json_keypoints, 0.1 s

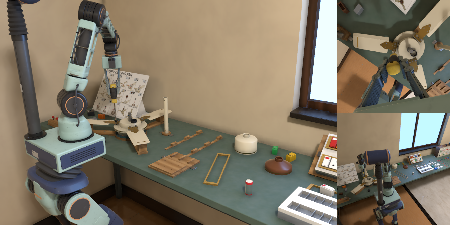R 403 211 255, 0 3 -100, 81 -59 -2, 31. Base. Camera -651 -1167 689, 69 65 -31, 67 -74 -3
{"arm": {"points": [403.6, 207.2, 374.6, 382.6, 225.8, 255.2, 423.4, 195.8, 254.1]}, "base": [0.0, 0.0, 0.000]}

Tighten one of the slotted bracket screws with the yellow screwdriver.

{"arm": {"points": [400.5, 208.8, 374.6, 391.9, 230.0, 255.0, 410.3, 192.5, 254.3]}}
